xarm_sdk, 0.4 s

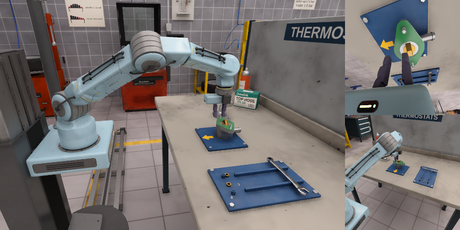R 664 -82 113, 2 1 -100, 100 -6 2, 25. Base. Camera 312 -816 440, 17 90 -39, 98 -19 0
arm.set_servo_cartesian([664.4, -82.2, 112.8, 179.1, -0.7, 86.6])
arm.set_gripper_position(290)
base.move(0.0, 0.0, 0.0)

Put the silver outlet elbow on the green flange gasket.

arm.set_servo_cartesian([708.5, -5.4, 116.8, 172.5, -9.2, 61.6])
arm.set_gripper_position(636)
